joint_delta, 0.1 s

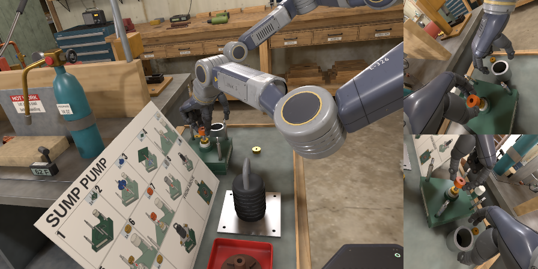R joints 54 83 -113 78 96 -30 -14, 568 -251 90, 0 -1 -100, 83 55 -1, 68, tips 15 5 125, 23 88 126, 6 88 126, -9 40 66, -21 39 60. L joints -2 65 -67 55 54 -56 5, 592 -122 130, 0 0 -100, -68 73 0, 21, tips 15 -29 124, 24 -64 125, 7 -65 125, -10 -43 55, -22 -41 51. Torso joints 606. Base. Camera 441 638 546, 18 -85 -49, -98 -12 -15

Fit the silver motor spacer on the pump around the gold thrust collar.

R496481496485493507492493t500504500i500496500m500496500r500500500l500500500 L500496499497498505499485t502479494i498510497m499509497r500500500l501501501 B500500500
